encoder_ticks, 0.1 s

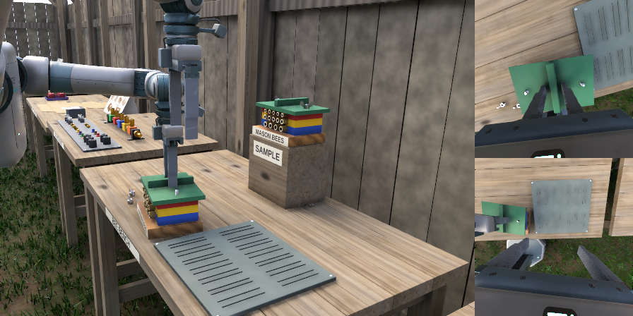R joints -20 133 26 116 127 -73 38, 482 -362 321, 0 0 -100, 0 -100 0, 128. L joints 85 3 -86 99 -95 94 -84, 503 -106 114, 0 0 -100, 1 -100 0, 39. Torso joints 703. Base. Camera 289 -1192 495, 34 90 -28, 94 -35 2
1818,3566,2340,3368,3491,1222,2479,128,3013,2088,1070,3177,970,3123,1088,39,703,0,0,2048

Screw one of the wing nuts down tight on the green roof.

1819,3566,2340,3369,3491,1222,2479,128,3039,2091,1093,3185,998,3140,1100,39,703,0,0,2048
